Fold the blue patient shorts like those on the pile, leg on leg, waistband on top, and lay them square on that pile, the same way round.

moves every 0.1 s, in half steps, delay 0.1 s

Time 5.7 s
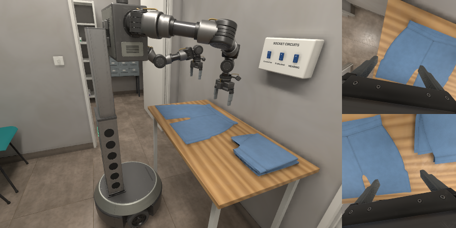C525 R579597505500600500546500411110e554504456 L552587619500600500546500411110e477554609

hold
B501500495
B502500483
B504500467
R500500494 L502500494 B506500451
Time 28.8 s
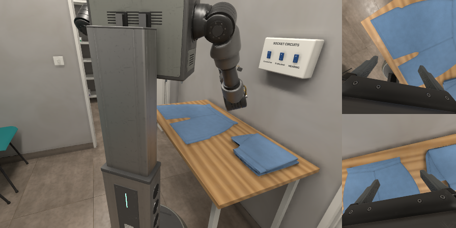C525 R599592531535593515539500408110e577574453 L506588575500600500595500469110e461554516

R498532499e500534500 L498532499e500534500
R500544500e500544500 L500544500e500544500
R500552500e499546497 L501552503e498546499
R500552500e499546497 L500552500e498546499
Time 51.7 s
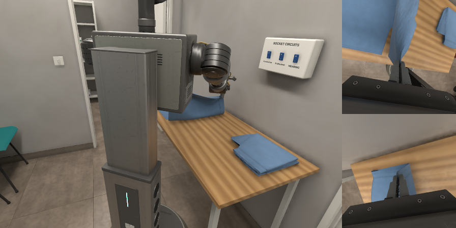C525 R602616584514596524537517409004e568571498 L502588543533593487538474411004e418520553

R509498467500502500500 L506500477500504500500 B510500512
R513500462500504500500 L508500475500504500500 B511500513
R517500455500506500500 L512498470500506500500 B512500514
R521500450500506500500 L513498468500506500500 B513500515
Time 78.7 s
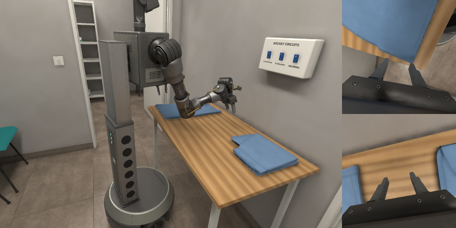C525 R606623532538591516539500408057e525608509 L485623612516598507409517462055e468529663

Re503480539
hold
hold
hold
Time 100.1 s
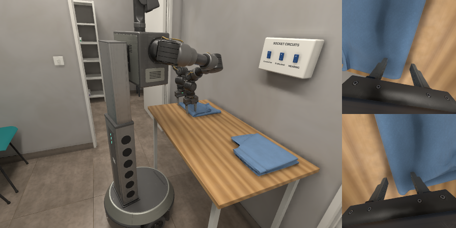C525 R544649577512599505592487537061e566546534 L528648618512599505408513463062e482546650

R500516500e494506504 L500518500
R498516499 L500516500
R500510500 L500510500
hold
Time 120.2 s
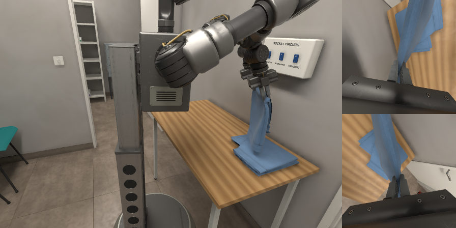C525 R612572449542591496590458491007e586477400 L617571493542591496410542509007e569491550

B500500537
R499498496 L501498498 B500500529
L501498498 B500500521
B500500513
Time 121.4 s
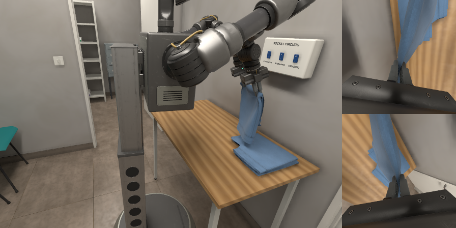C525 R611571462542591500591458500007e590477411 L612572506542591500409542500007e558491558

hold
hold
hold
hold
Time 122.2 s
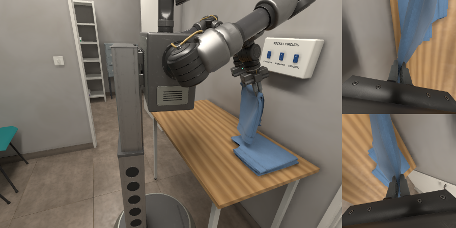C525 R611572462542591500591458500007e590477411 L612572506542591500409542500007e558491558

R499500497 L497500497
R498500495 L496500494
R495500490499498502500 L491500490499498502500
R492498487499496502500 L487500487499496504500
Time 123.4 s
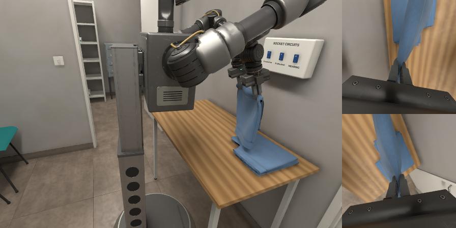C525 R604572450534594502594466510007e593476398 L601572494534594503407534491007e562485546

R479502463497492508500 L465502461497490508500e508480458
R478502461499492508500 L464500458497490508500e502468450
R478502461499490508500 L462500457499490508500e504474453
R476500458497490508500 L462502457499490508500e507488456
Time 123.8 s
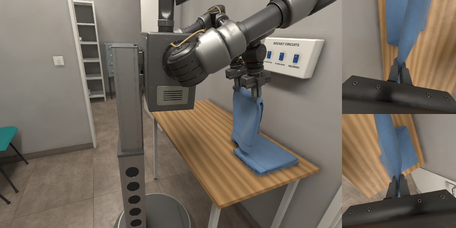C525 R600573442528596504594471516007e594476389 L593573485529596504406529483007e563480536

R476500458497490508500 L462502455497490508500e507494460
R478502461497490508500 L464502458497492508500e507496462
R477502462497490509500 L463500460497492508500e507496462
R477502462497492509500 L463500460497490509500e505496461
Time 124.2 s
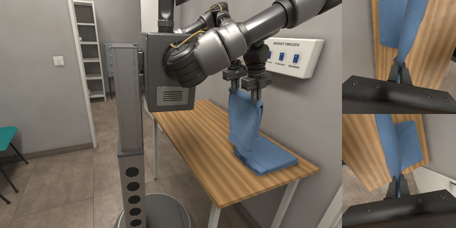C525 R595573433522597504594477524007e594476380 L585574476523597504406523477007e565479527

R479502461499492508500 L465502461497490509500
R479502461499490508500 L467502461499492508500
R480500466497492508500 L468502464499492508500
R481500468498492506500 L468500464498492506500
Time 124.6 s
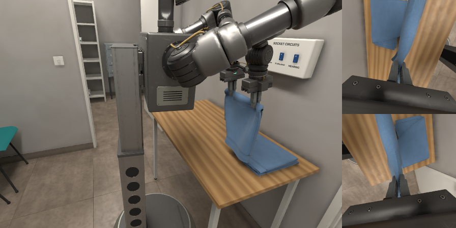C525 R590574425516599504594483530007e593477370 L578574467517598504406517471007e566479519

R483502471498492506500 L471500469498492506500
R482502473498494506500 L474500472498492506500
R484500473498494506500 L477500475498494506500
R489500477498494506500e493498477 L478502478498496506500
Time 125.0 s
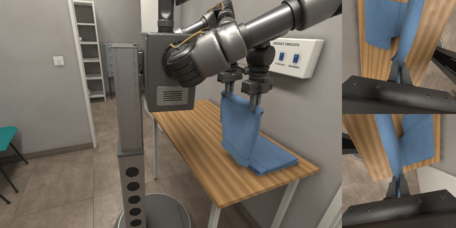C525 R587574419512599504593487534007e592478364 L573574461513599504407513465007e566479513

R489500482499496504500 L481500481499496504500
R492500487499496504500 L486500485499496504500
R495500490 L491500490
R496500494 L493500496501498503500
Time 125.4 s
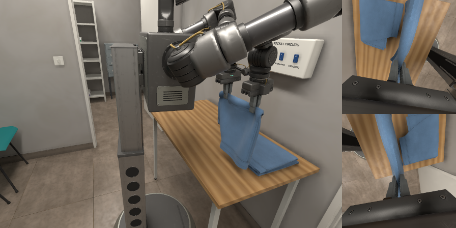C525 R585575416510599504592490537007e592478360 L570575457510599503408511463007e567480510

R497498497
hold
hold
hold
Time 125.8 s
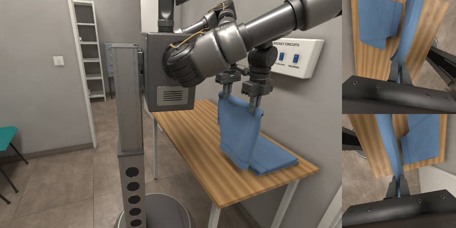C525 R585574416510599504592490537007e591478360 L569575457510599504408511463007e567480510

hold
hold
hold
hold
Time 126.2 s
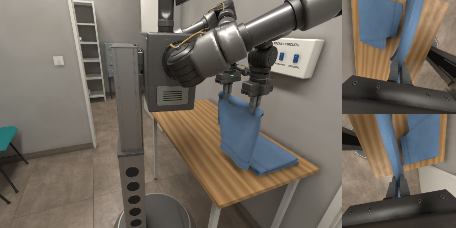C525 R585574416510599504592490537007e591478360 L569575457510599504408511463007e567480510

hold
hold
R500508500 L500508500
R500518500 L500518500
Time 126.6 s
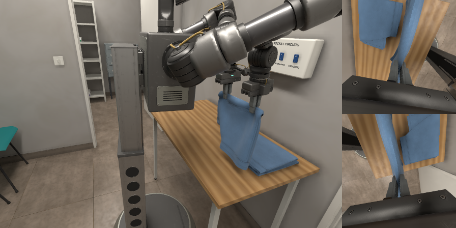C525 R585576416510599504592490537007e592478360 L569576457510599504408511463007e567480510

R502524501 L500524500
R504526501 L501524503
R504526501 L503526503
R504526501 L505526504
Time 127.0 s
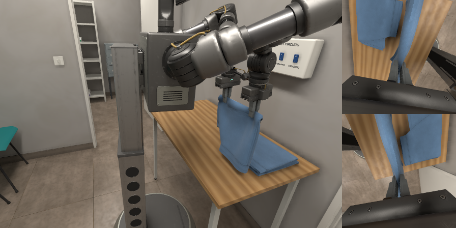C525 R586581416509599504592490537007e595483362 L570582457510599504408511463007e569484509

R506524502 L507526504
R509524503 L509524505
R515524505 L513524506
R519522506 L518522508
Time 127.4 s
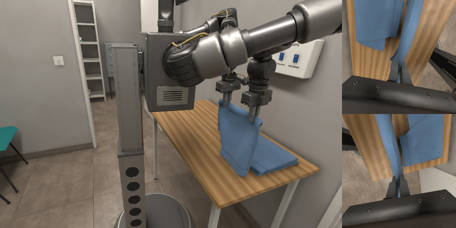C525 R588586417509599504592490537007e598488363 L572586458510599504408511463007e571489509

R526520511 L526520511501498498500
R530520512501500498500e508516509 L531520515e505512510
R532520513e508516509 L531520515e504512512
R532522513e510520508 L531522515e505516510
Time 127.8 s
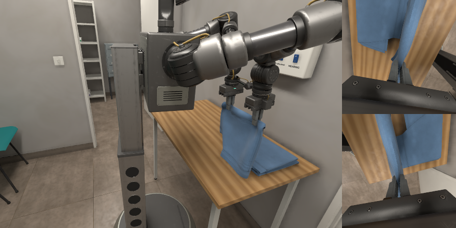C525 R595592420510599504592489537007e600492365 L579592461510599504408511463007e572492511

R532522511e509524510 L530522512
R530522510501498498500e508520507 L530522512501500498500
R530524510 L532524513
R530526512501500498500 L530524512
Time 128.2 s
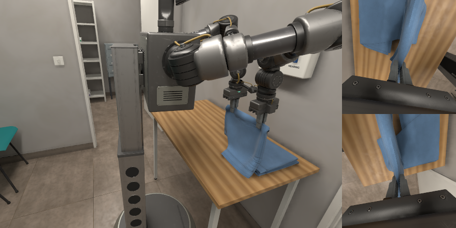C525 R601596422510599505592489538007e602497367 L585596463511599505408512463007e574496512

R528526512 L527526514
R528528512 L528528512
R526530509 L526530511501500498500
R525528508499500497500 L526528511
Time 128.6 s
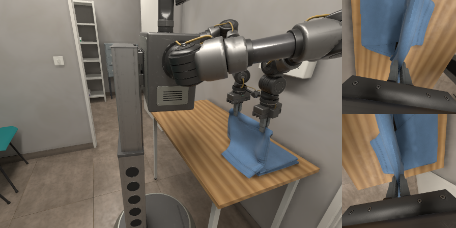C525 R607603424511599505592488537007e604503369 L591602466512599505408513463007e575502514

R526524509 L526524511
R530518512 L529520514
R532514513501500498500 L531516515
R533512514 L533512515499500497500
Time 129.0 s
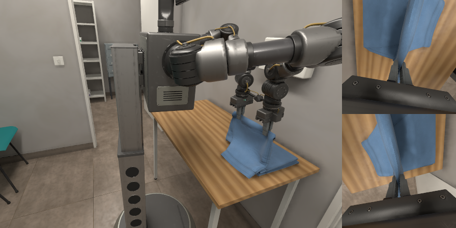C525 R613607427512599504592487537007e605507372 L597607468512599505408513463007e576506515

R532512513 L533510514
R532510513 L532512513
R530512510e502504511 L528512512
R528512510501500498500 L526512511
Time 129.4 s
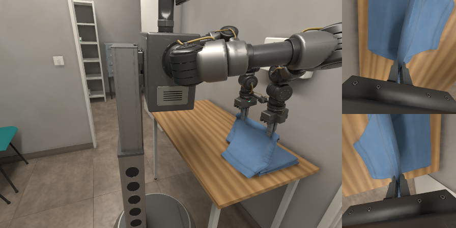C525 R620610430512599505592487537007e606509375 L604610471513599505408514463007e577509516

R525512508 L526512511501498498500e501506496
R522510510 L524510510e501506496
R523510508 L522508510e501506496
R521510507 L520510509
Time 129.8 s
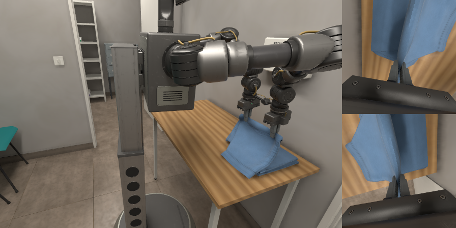C525 R625613432513599505592486537007e606511377 L609613473514599505408514463007e577510516

R518508508 L516508508
R514508507 L514508507
R509504503501500498500 L509504505
hold
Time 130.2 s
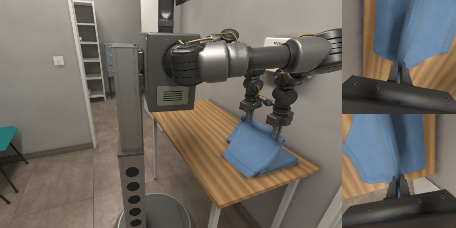C525 R628614433513599505592486537007e607513379 L613614475514599505408514463007e577512516

hold
hold
hold
hold
R506504500 L506504502
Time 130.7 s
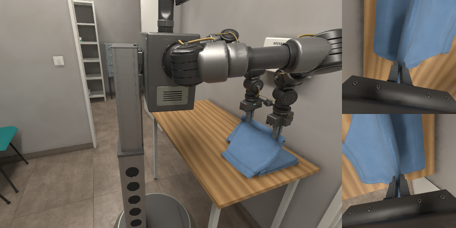C525 R628614433514599505592485537007e607513379 L613614475514599505408515463007e577512516

R513508500 L512508502503500499500
R516510503 L516510503
R518512504 L517512506
R519514506 L518514508
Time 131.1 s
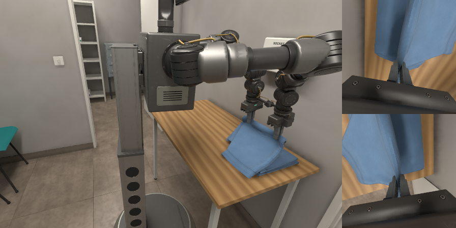C525 R631616434514599506592485537007e607515380 L615616475514599506408515463007e578514514

R520516509 L520516511
R522516510 L521518512
R523518508501498498500 L522518510
R523520508 L523520508501500498500
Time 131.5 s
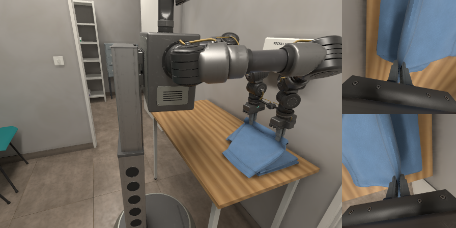C525 R636620436513599506592485537007e607518384 L620620477514599506408515463007e578518513

R523520508499500497500 L524520510
R524520510 L523522512e502532501
R524522510501500498500 L523522512
R526524511 L523524512
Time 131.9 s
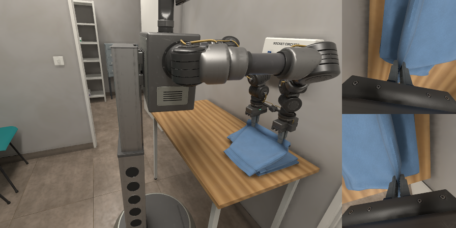C525 R641625438514599506592484537007e607523388 L626625479515599506408516463007e578524512

R525524508 L524522510501500498500
R523524508 L525524508
R523522508 L525524508e496540492
R523522508 L522522510
